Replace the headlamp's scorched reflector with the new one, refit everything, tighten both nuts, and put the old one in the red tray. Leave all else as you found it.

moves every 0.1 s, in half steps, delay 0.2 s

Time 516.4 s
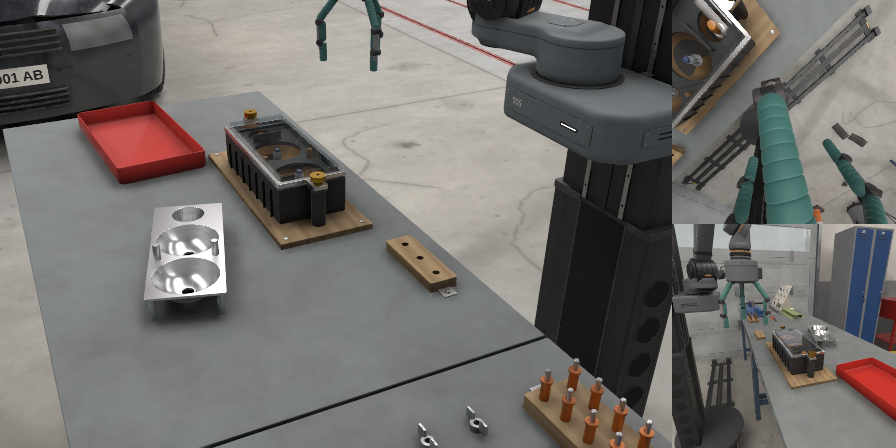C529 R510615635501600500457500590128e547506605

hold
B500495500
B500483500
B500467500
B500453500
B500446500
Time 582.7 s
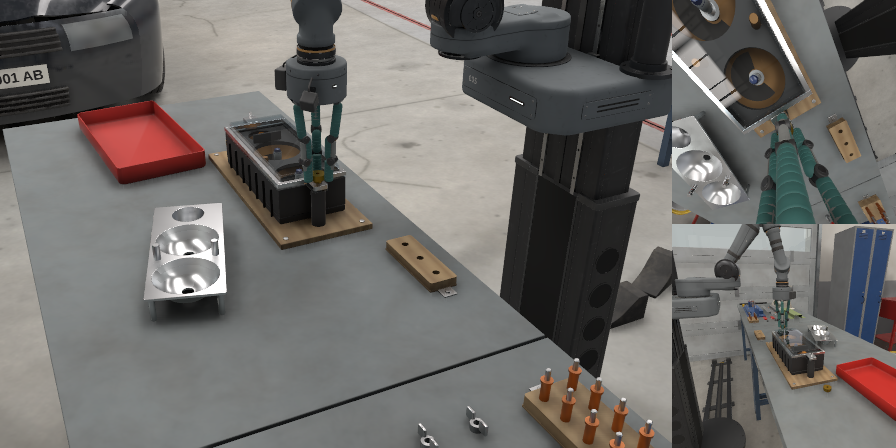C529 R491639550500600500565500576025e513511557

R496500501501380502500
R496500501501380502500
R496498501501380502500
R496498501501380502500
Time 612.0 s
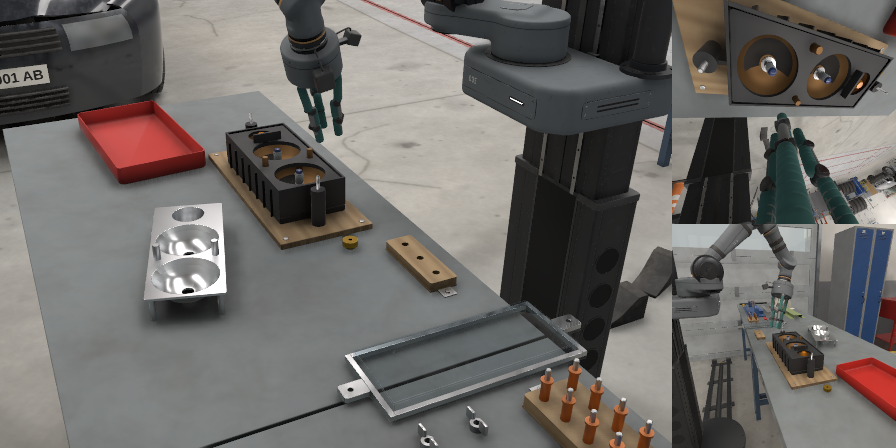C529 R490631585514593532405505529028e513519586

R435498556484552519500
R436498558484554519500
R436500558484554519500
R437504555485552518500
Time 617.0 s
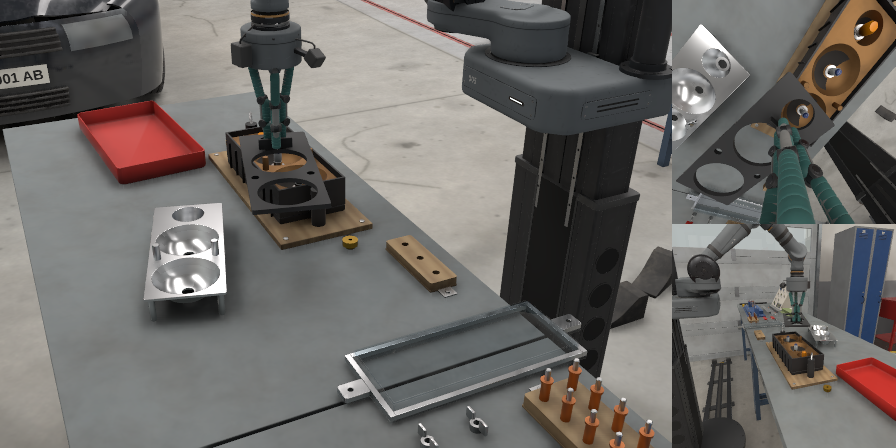C529 R473627553500600500485500599011e513520579

R522500376498518501500
R521500383498518501500
R520504394498516501500
R514520418498512501500
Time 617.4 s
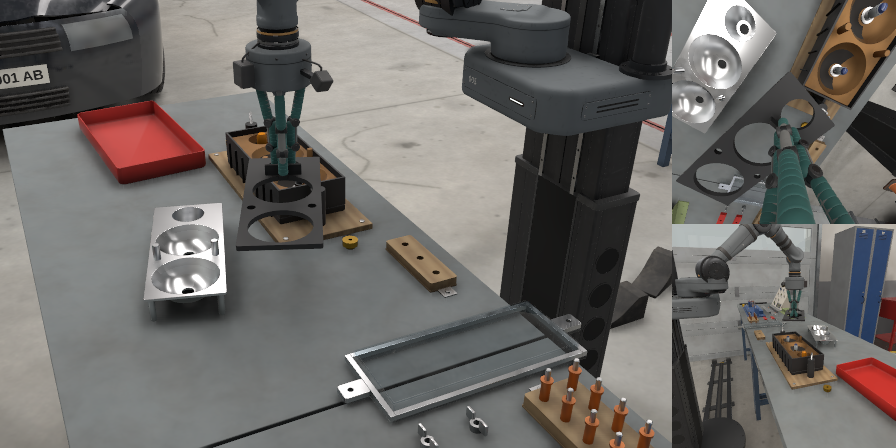C529 R478627526500600501499499600011e513524561

R510540445498508501500
R503570473
R499592492
R500600500
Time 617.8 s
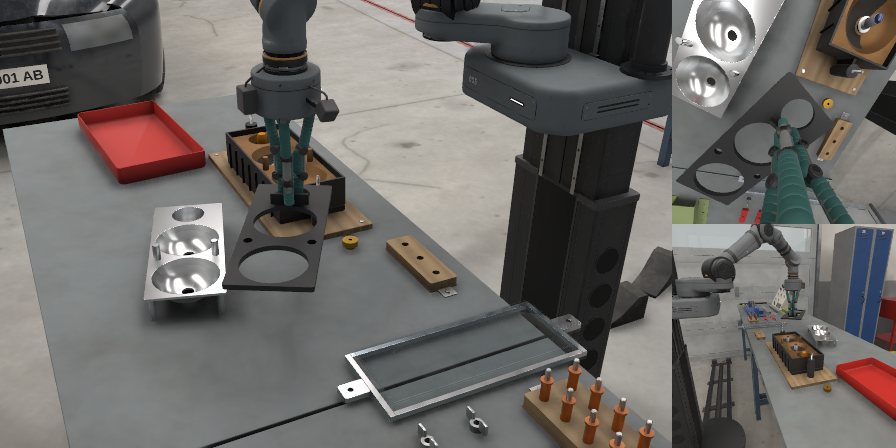C529 R481634510500600501508499600011e511532549

R499596503498500501500e484564487
R499574503
R499550503
R500534500
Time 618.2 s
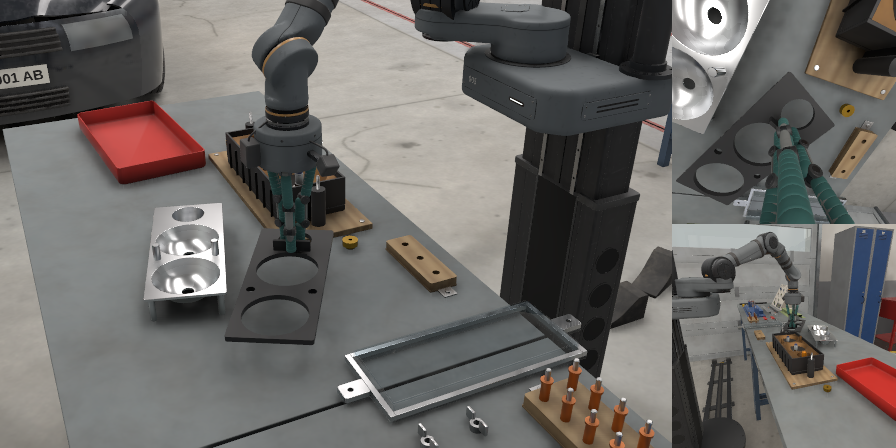C529 R481655509500600501508499600011e508544545

R500526500
R500514500
hold
hold
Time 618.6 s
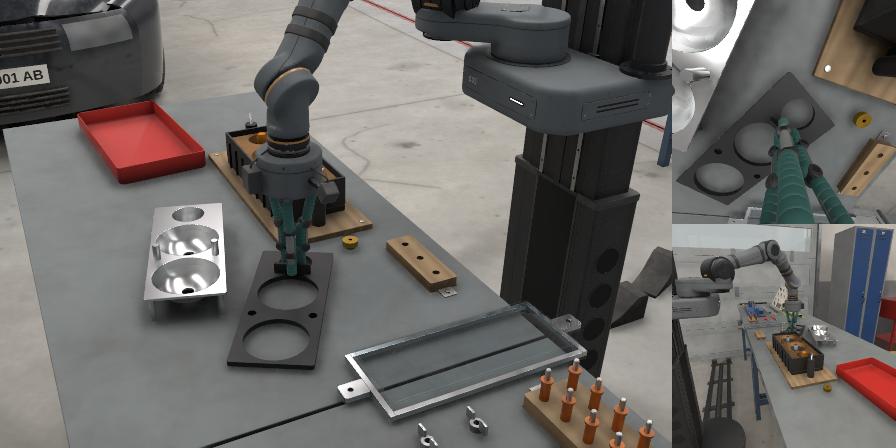C529 R481662509500600500508500600011e507548544

hold
R498502501500500500517
hold
hold
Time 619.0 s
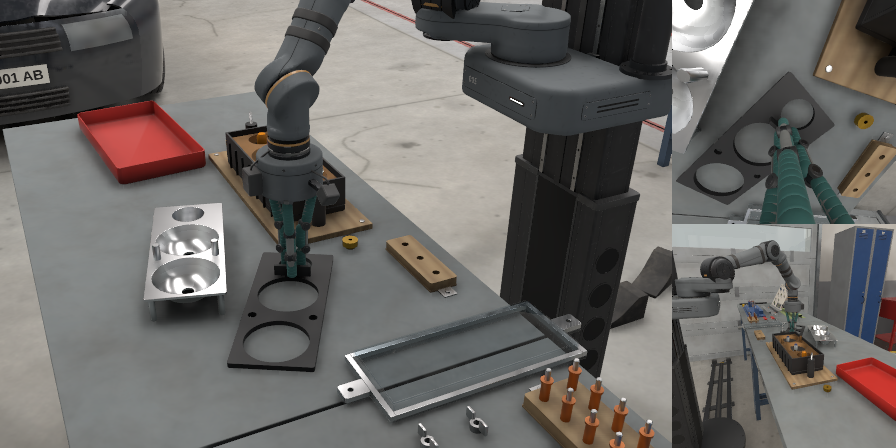C529 R481662509500600500508500600014e507548544

hold
hold
hold
hold
hold
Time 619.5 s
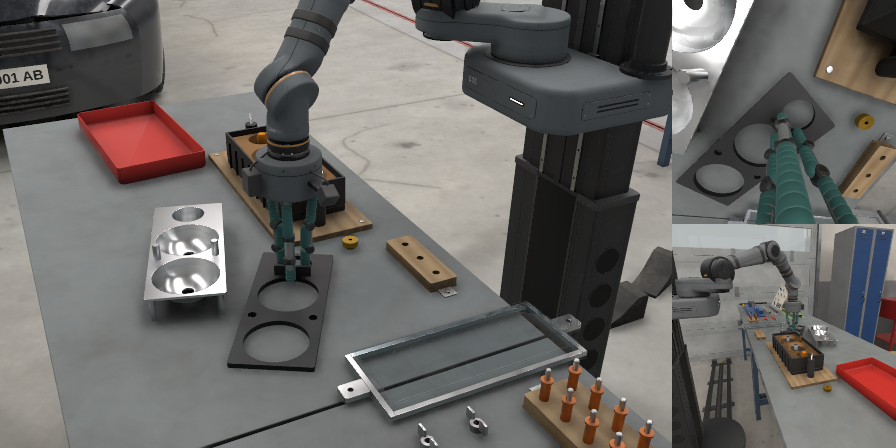C529 R481662509500600500508500600029e507548544

R501476502
R500450500
R502426499
R503414501
R499402509
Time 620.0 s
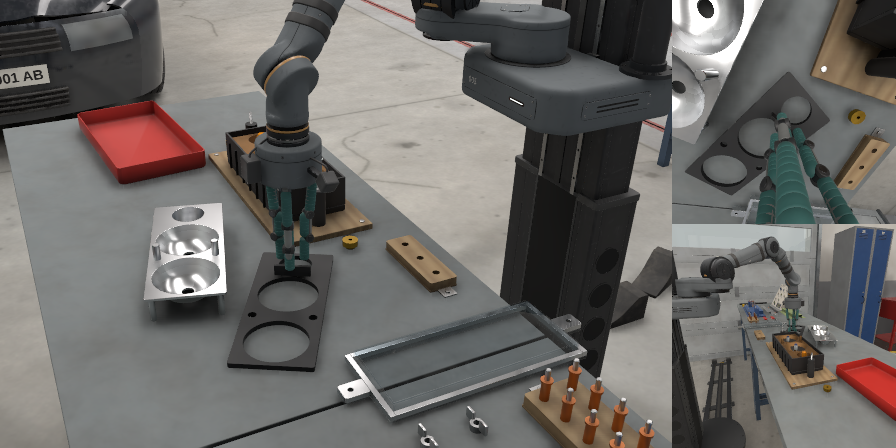C529 R481652510500600500508501600029e509541546

R495402521
R490426548
R484456578
R479480604
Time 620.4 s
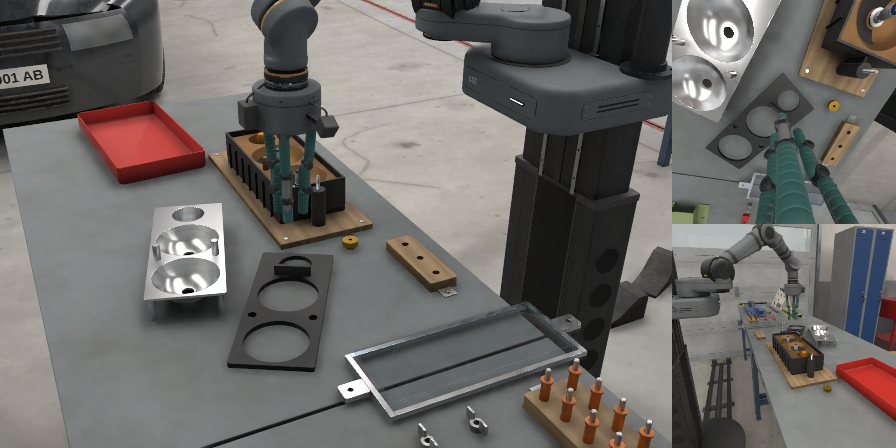C529 R480634512499600499508501600029e511531551

R475494616
R476500620e496488581
R476502620
R476500620
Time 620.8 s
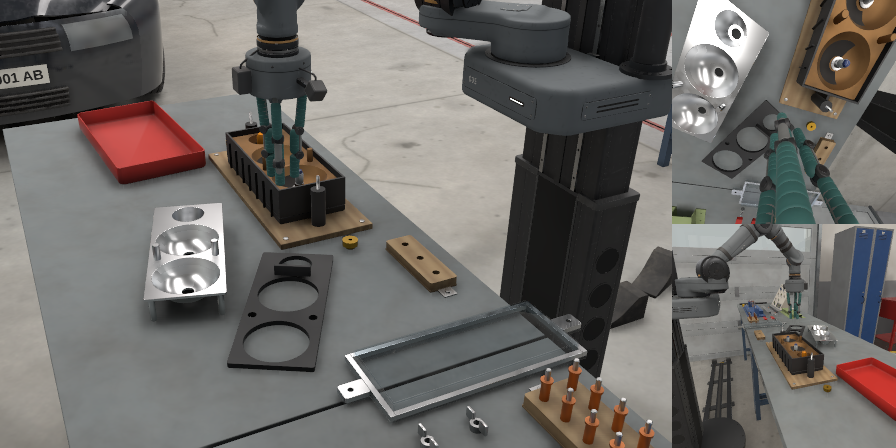C529 R475630538500600499508501600029e512523571

R476500620
R474500619
R476500620
R476500620
